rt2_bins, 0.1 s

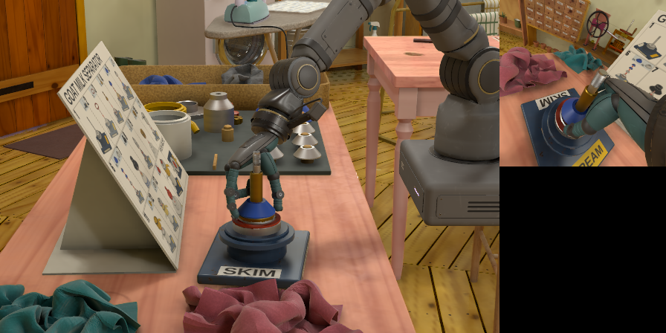R 470 385 905, -17 35 -92, 92 40 -1, 38, tips 13 4 105, 13 72 105, 5 37 61. Base. Camera 466 1541 1343, 1 -95 -31, -100 -1 0

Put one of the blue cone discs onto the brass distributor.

0 128 128 128 128 128 128 120 128 128 128 128 130 128 128 128 128 128 128 128
